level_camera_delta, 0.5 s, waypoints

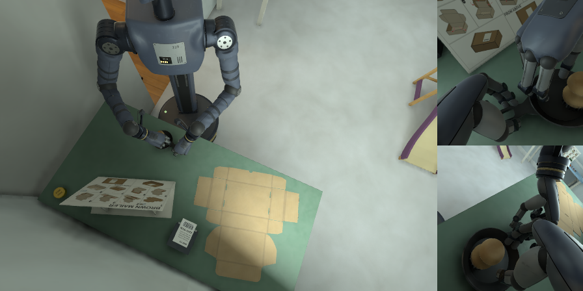R -261 1153 358, 0 100 0, 99 0 -16, 44, tips 15 18 125, 23 76 126, 7 77 126, -10 41 66, -21 39 59. L -179 1172 328, -33 93 18, 46 0 89, 19, tips 14 -27 124, 24 -60 125, 5 -62 126, -10 -42 56, -22 -42 51. Base. Camera 1981, 5 96 28, 100 -5 0

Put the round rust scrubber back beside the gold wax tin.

R483491503500500500516t500492500i500508500m500507500r500500500l500500500 L500500500500500500486t503465486i496518492m500517492r500501500l500500500 B500500500
